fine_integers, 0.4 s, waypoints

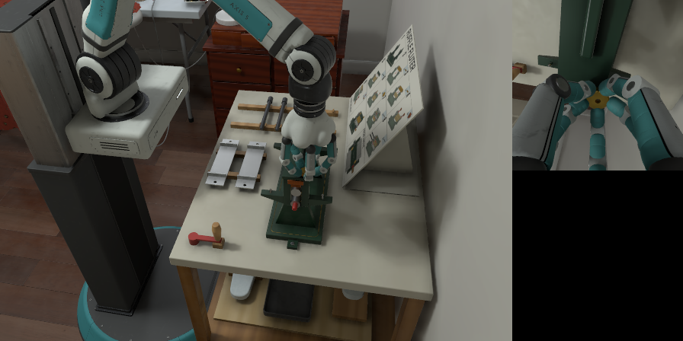R 548 -150 194, 0 0 -100, 75 -66 0, 21, tips 0 -17 146, 17 -6 146, 11 15 146, -11 15 146, -17 -7 146. Base. Camera 614 -865 835, -18 72 -67, 98 20 -5
54787,-14961,19356,28600,12932,-47,2115,0,-1741,14601,1658,-643,14642,1130,1546,14606,-1132,1546,14553,-1691,-671,14625,0,0,0

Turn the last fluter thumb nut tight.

54976,-15075,19369,31353,49,76,626,0,-546,13930,-32,350,13546,49,55,13572,-260,130,13661,20,-2,13597,6,-1,-4
